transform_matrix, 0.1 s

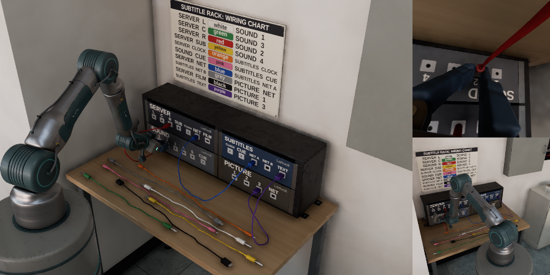R 734 6 64, 84 -7 -54, 18 97 16, 14. Base. Camera -738 -980 1170, 76 40 -52, 46 -89 -1
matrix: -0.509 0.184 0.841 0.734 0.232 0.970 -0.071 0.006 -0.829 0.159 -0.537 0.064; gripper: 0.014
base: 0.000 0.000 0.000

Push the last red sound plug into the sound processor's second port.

matrix: -0.509 0.185 0.841 0.737 0.232 0.970 -0.073 0.006 -0.829 0.158 -0.537 0.064; gripper: 0.009
